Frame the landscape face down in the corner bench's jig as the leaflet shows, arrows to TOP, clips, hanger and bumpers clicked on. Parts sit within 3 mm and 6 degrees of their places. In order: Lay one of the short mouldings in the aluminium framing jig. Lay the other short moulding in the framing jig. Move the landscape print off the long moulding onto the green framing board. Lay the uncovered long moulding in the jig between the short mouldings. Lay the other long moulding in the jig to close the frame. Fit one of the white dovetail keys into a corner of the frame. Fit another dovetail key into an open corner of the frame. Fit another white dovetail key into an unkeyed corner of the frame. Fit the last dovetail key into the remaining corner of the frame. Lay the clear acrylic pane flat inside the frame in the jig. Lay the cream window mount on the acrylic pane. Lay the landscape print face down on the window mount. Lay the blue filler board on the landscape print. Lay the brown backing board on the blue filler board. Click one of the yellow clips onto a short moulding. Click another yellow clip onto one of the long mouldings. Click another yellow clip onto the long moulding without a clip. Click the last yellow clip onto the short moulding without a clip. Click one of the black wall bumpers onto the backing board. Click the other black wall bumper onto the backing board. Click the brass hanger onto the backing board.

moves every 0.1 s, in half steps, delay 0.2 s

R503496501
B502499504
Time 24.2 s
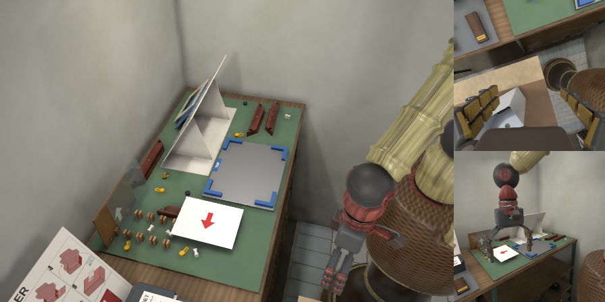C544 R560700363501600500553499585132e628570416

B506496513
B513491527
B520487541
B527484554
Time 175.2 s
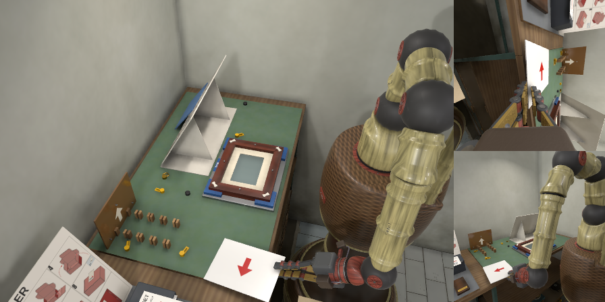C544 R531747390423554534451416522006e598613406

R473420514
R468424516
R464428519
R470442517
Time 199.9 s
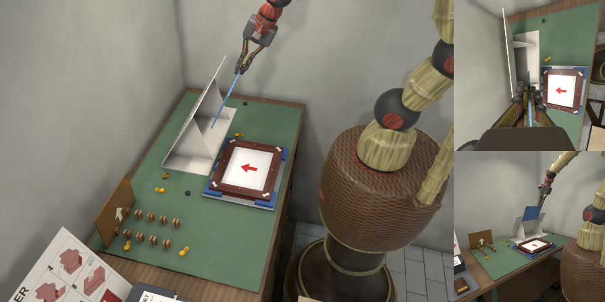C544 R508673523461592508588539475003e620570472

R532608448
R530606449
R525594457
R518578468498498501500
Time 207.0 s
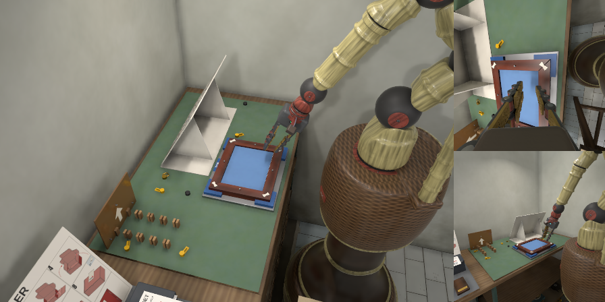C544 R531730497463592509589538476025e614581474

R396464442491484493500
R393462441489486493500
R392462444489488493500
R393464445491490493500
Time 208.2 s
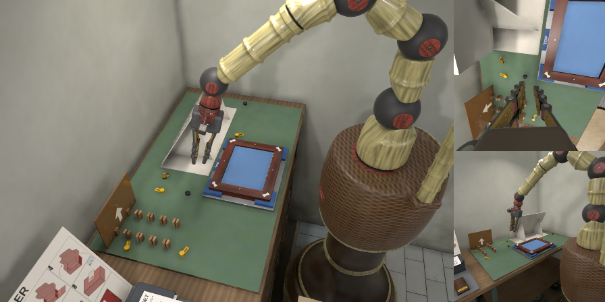C544 R466713467481598490597518487019e567587472

R387476458497504491500
R388478460497504492500
R388480462499506492500
R396484466499508492500
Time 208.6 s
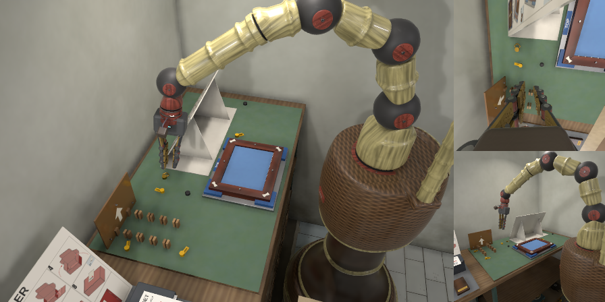C544 R442709458488599489598510485019e547597469

R408488470500508494500
R418490474502508495500
R428492477502508495500e423612481
R440496481502510495500e426614484
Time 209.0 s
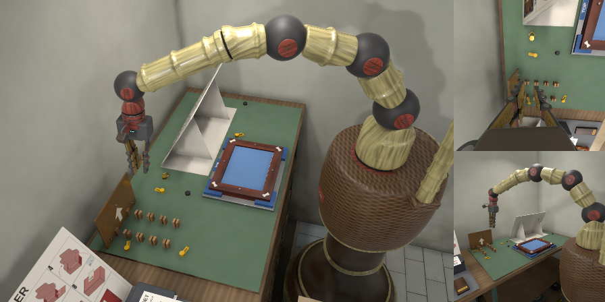C544 R422707451494599491598504480019e530613465

R448504485503510497500e431620485
R457504488504510499500e438610487
R476522492502506499500e455594489
R492526495500504500500e472566493
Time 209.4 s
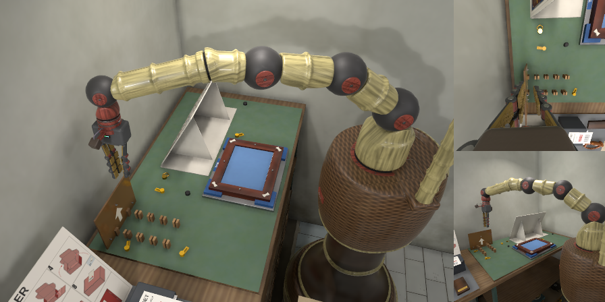C544 R410708447498600494596501474019e518632462

R502514499e482540498
Re487530498
hold
hold
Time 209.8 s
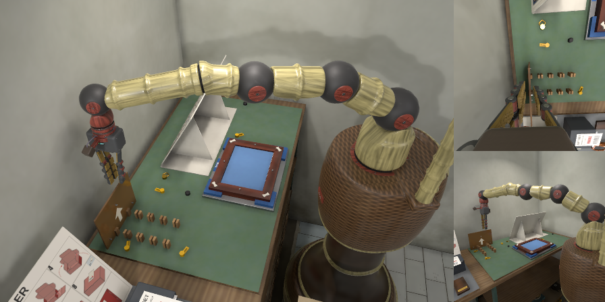C544 R408711446498600494596500472019e516637461

hold
hold
hold
R508496505
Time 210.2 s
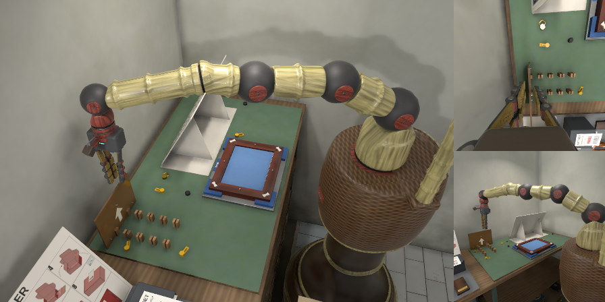C544 R408712446498600494596500472019e516637461

hold
hold
R507498502
hold
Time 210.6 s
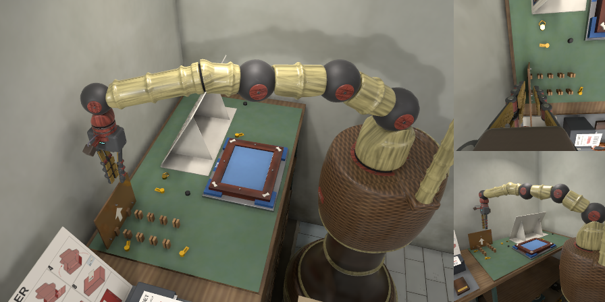C544 R409711447498600494596501472019e516636462

hold
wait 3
R505508502
R503518501
R504528499
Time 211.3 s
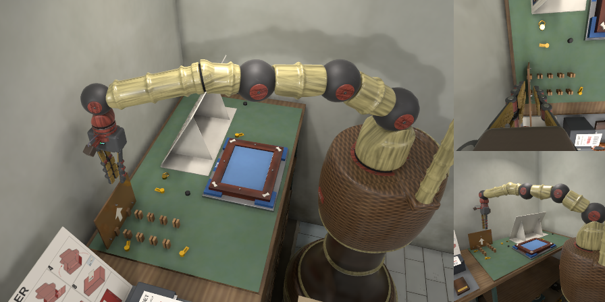C544 R409712447498600494596500472019e516636461

R502526499
R504522501
R505516502
hold
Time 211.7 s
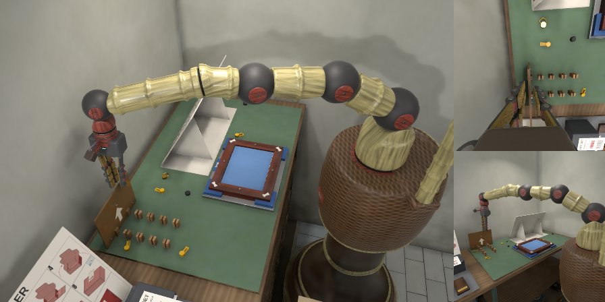C544 R408718446498600494596500472019e515639461

hold
hold
R505496502500500500481
hold
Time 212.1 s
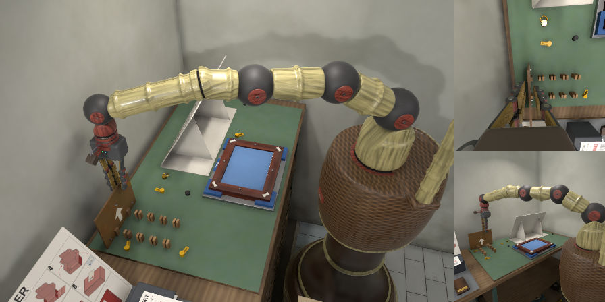C544 R408719446498600494596500472019e516640461

hold
hold
hold
hold
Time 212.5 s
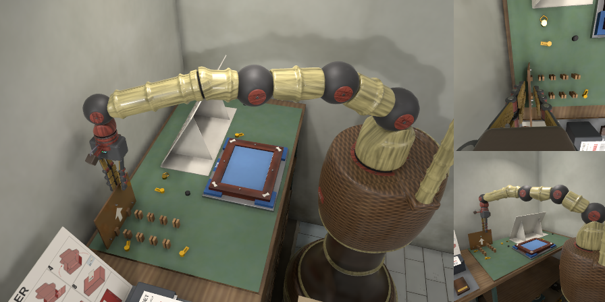C544 R408719446498600494596500472019e515640461

hold
hold
hold
hold
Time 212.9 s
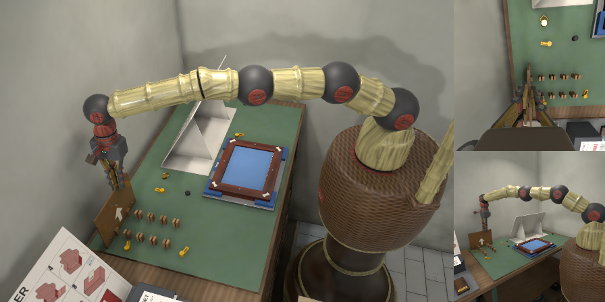C544 R408719446498600494596500472005e515640461

hold
hold
R507476502
R507452502
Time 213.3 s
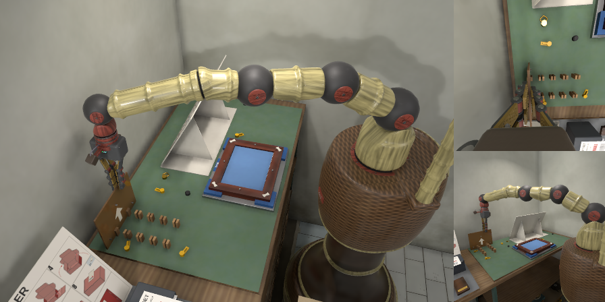C544 R408719446498600494596500472004e515640461

R507428502
R513428506
R535448513497500499500
R559470521499500496500
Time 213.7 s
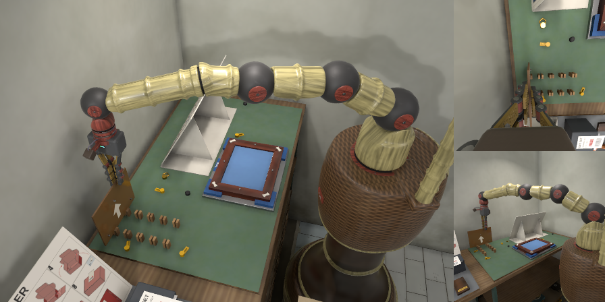C544 R409710446498600494596501472004e516635461

R583482529498500494500
R600484534498500494500
R611486541497500492500
R616488543499498492500
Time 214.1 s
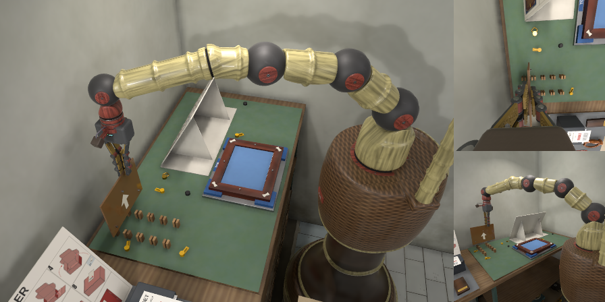C544 R420705450500600493596498472004e528617464

R616488543499498492500
R618490542499500492500
R617488547499500492500
R616490549500500489500
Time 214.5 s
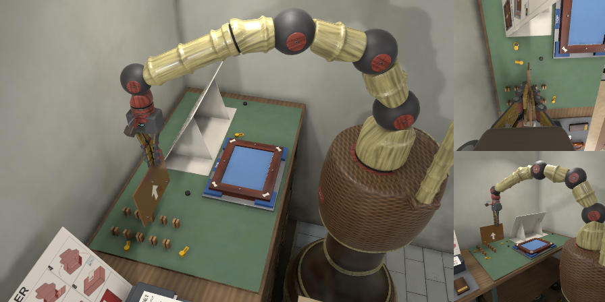C544 R443703458503600492596494473004e544600469

R615490552498500490500
R614492554498500490500
R612492557498500490500
R610494558500500489500
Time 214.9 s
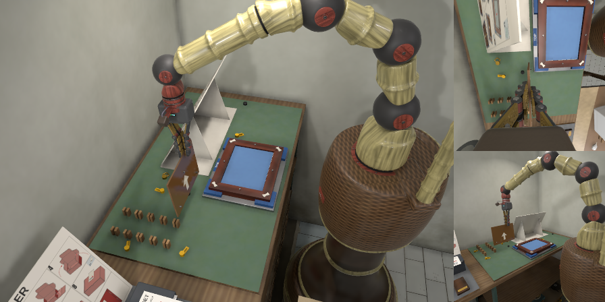C544 R466702467509599491596489472004e560590473

R609496560500500489500
R608498563498500490500
R608498567498500490500
R606498568498498490500
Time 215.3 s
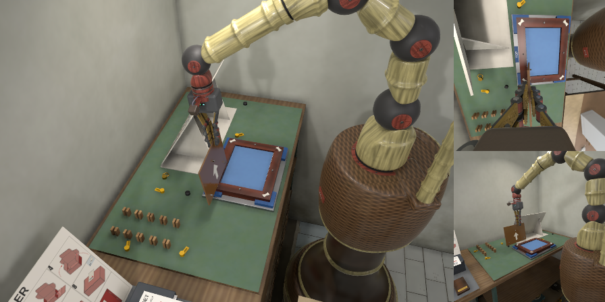C544 R488702478514599491595484472004e573583477

R605498566500498489500
R602498565500500489500
R591502558500500489500
R570510545
